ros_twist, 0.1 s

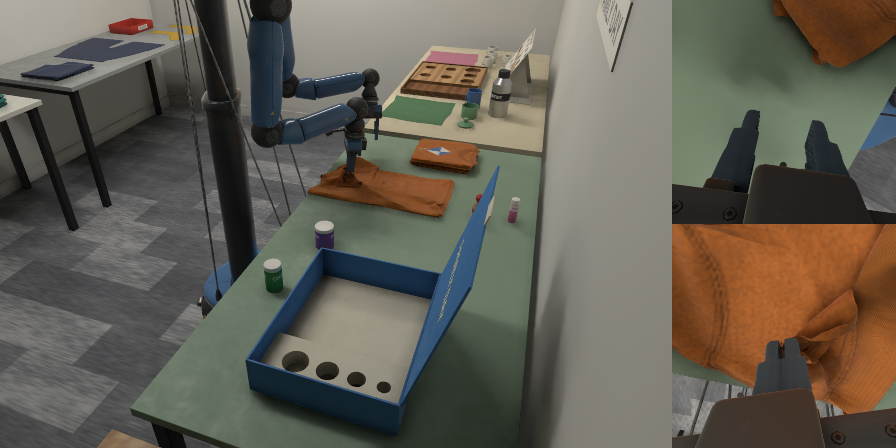R 312 -91 56, -9 4 -100, 2 -100 -4, 3. L 408 133 71, -4 -42 -91, -100 9 0, 42. Base. Camera 157 -1697 881, 5 83 -55, 100 -7 -1

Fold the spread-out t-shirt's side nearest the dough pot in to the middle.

right_twist: {linear: {x: -0.006, y: 0.022, z: -0.042}, angular: {x: 0.02, y: 0.00, z: 0.51}}
right_gripper: {position: 0.003}
left_twist: {linear: {x: 0.000, y: 0.000, z: 0.000}, angular: {x: 0.00, y: 0.00, z: 0.00}}
left_gripper: {position: 0.042}
cmd_vel: {linear: {x: 0.000, y: 0.000}, angular: {z: 0.00}}
